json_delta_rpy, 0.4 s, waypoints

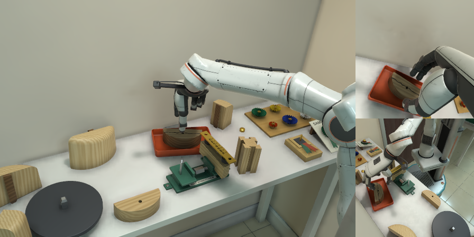R 588 379 933, 1 0 -100, 100 -7 1, 64, tips 21 24 177, 34 109 178, 9 109 178, -14 57 93, -30 56 84. Base. Camera -463 561 1681, 81 -13 -57, -11 -99 6

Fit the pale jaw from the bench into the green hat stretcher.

{"arm": {"position": {"x": -142.2, "y": 73.9, "z": 10.0}, "rotation": {"roll": -0.2, "pitch": 0.4, "yaw": 13.2}, "grip": 0.53, "thumb": {"thumb_x": 0.0, "thumb_y": -3.7, "thumb_z": 0.0}, "index": {"index_x": 0.0, "index_y": 3.7, "index_z": 0.0}, "middle": {"middle_x": 0.0, "middle_y": 3.6, "middle_z": 0.0}, "ring": {"ring_x": -0.2, "ring_y": 0.3, "ring_z": 0.7}, "little": {"little_x": 0.2, "little_y": -0.6, "little_z": 0.6}}, "base": {"forward": -0.2, "left": 0.0, "turn_left": 0.0}}
